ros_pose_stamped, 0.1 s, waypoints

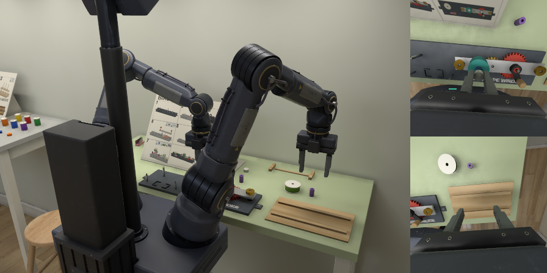R 356 -418 152, 0 0 -100, 0 -100 0, 65. L 317 -41 105, 0 0 -100, 0 -100 0, 21. Base. Camera -662 -608 663, 81 46 -37, 48 -87 -2
right_pose: {position: {x: 0.3564, y: -0.4183, z: 0.1524}, orientation: {x: 1.000, y: 0.002, z: 0.000, w: 0.001}}
right_gripper: {position: 0.0651}
left_pose: {position: {x: 0.3167, y: -0.0414, z: 0.1055}, orientation: {x: -1.000, y: 0.000, z: 0.000, w: 0.000}}
left_gripper: {position: 0.0212}
base: {forward: 0.0000, left: 0.0000, turn_left: 0.000}

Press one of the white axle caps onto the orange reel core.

right_pose: {position: {x: 0.3563, y: -0.4180, z: 0.1529}, orientation: {x: 1.000, y: 0.003, z: -0.002, w: -0.002}}
left_pose: {position: {x: 0.3167, y: -0.0413, z: 0.0912}, orientation: {x: -1.000, y: -0.004, z: -0.005, w: -0.002}}
left_gripper: {position: 0.0000}
base: {forward: 0.0005, left: -0.0007, turn_left: -0.001}
